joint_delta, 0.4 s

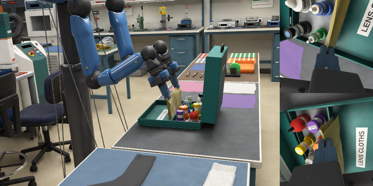R joints -1 0 120 0 -99 91, 495 -209 140, 37 0 -93, -93 -1 -37, 2. L joints -35 11 107 -13 -100 -59, 495 -14 140, 37 1 -93, -93 0 -37, 2. Torso joints 737. Base. Camera 875 -1623 586, -33 90 -28, 94 33 -6

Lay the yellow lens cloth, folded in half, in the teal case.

R502461502501535504498 L485468503498526515498 B500500500
